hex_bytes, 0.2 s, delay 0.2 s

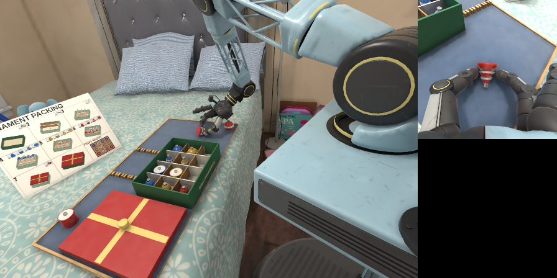R -86 529 931, -75 64 -17, -30 -10 95, 39, tips 0 -33 176, 30 125 157, 0 30 178, -30 125 157. Base. Camera 570, -6 54 84, 99 12 0

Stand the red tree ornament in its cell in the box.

7F37FF80C800800800BCE800800800800800800800800800800800800800800800
